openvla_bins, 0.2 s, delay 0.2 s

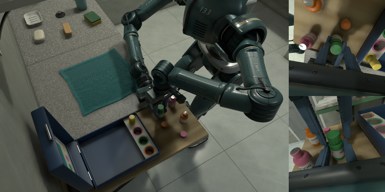R 65 64 944, 44 84 -31, -89 37 -27, 30. L 62 44 916, 1 59 81, -82 47 -34, 36. Base. Camera 837, 0 -59 -81

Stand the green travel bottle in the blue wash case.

128 128 128 128 128 128 0 128 128 128 128 128 128 84 128 128 128
